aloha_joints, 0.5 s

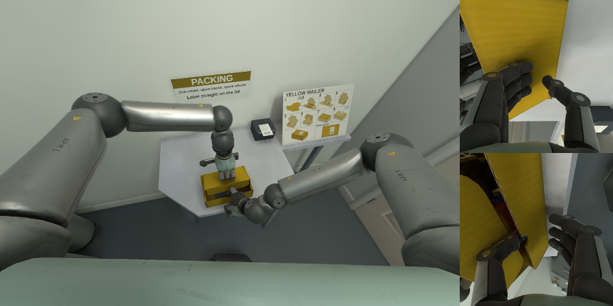R joints 73 26 -128 118 -12 -54 -50, 405 6 855, 45 37 -81, -83 -16 -53, 38, tips 0 -27 144, 23 28 147, 0 28 147, -23 28 147. L joints 84 15 -104 92 -73 -9 -2, 501 25 931, 5 -3 -100, 98 21 4, 15, tips 0 19 145, 23 -14 145, 0 -14 146, -23 -14 145. Torso joints 846. Base. Head 1 53. Camera 130 1 1565, 60 1 -80, 2 -100 0
[1.465, 0.265, -1.808, 1.610, -1.266, -0.153, -0.026, 0.12, 0.000, 0.019, 0.145, 0.023, -0.014, 0.145, 0.000, -0.014, 0.146, -0.023, -0.014, 0.145, 1.269, 0.452, -2.229, 2.052, -0.213, -0.940, -0.866, 0.30, 0.000, -0.027, 0.144, 0.023, 0.028, 0.147, 0.000, 0.028, 0.147, -0.023, 0.028, 0.147, 0.846, 0.000, 0.000, 0.000, 0.021, 0.920]

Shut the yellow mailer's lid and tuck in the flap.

[1.455, 0.261, -1.815, 1.619, -1.259, -0.164, -0.023, 0.17, 0.000, 0.018, 0.145, 0.023, -0.020, 0.147, 0.000, -0.022, 0.147, -0.023, -0.020, 0.147, 1.270, 0.501, -2.203, 2.089, -0.222, -0.913, -0.929, 0.34, 0.000, -0.032, 0.145, 0.023, 0.028, 0.147, 0.000, 0.028, 0.146, -0.023, 0.028, 0.146, 0.846, 0.000, 0.000, 0.000, 0.021, 0.920]
